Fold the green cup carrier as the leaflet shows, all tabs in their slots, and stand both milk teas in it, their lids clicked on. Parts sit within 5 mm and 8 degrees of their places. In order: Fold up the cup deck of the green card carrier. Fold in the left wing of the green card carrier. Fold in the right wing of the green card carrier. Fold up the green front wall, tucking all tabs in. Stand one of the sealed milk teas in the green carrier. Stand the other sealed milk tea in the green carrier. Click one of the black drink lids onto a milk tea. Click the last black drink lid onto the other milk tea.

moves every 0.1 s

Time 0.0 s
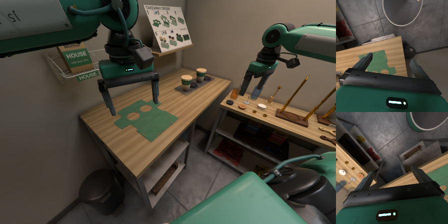C539 R597565372500600501410500456110e644518291 L480548318500600500410500456110e397506276

R500499498 L499499498
B500498501
B502492504
B504483507
B505474511
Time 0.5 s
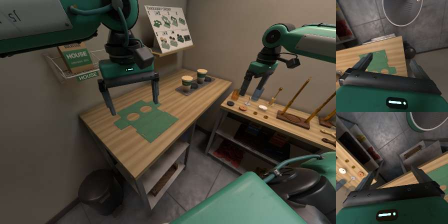C539 R598564372500600501410501456110e644519291 L481548318501600500410501456110e398506277

B507465514
B509458517
R500499499 L501499499 B510451520
B511446523
B512441525
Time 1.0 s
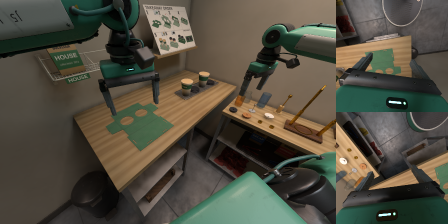C539 R598565372500600501410500456110e643519288 L481548318500600500410500456110e396506276

B514437526
B514434528
B515433529
B515432529
B515433528
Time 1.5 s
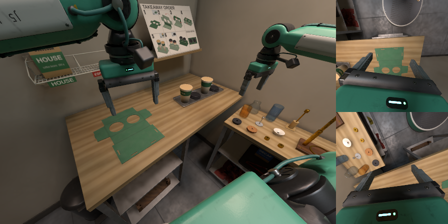C539 R597565372500600500410500456110e642518288 L480548318500600500410500456110e395506275

B514435527
B513438526
B512441525
B511447522
B510453520
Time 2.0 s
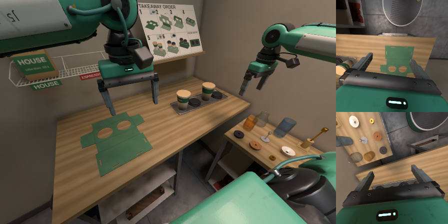C539 R597565372500600500410500456110e642518288 L480548318500600500410500456110e395506275

B509460517
B507467514
B505476510
B503485506
B501493503
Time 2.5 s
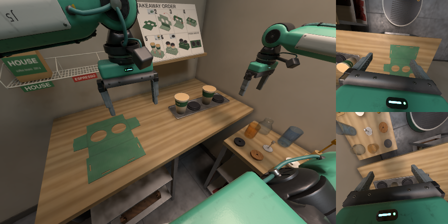C539 R597565371500600500410500456110e643518290 L480548318500600500410500456110e396506275

hold
hold
hold
hold
R489505494501497508460 L491505497502500499460
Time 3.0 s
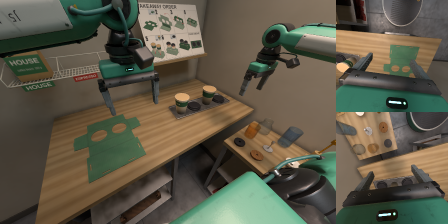C539 R597565372499600501410500456110e644518291 L480548318500600500410500456110e398506276

R475511487502495515460 L479512494504500498460
R461516479502493518460 L467518490506500498460
R453518476502493518463 L461523489508499497460
R448519475502493519500 L458526489509499497460e456520472
R446517477502494519500 L459527489508500497460e458521469
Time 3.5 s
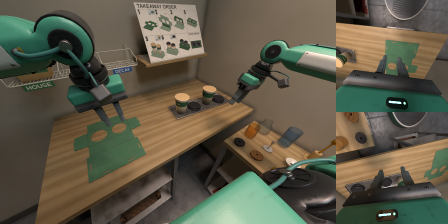C539 R575574361467594502421473445050e650529287 L462560314505599513411510456019e379514266

R445512479502494519500 L461528489508500497500
R444508481502494518500 L461530490508500497500
R443503483502495512500 L461530490508499497500
R445499486 L463530490508499497500
R453496490501500500500 L469527491507500498500
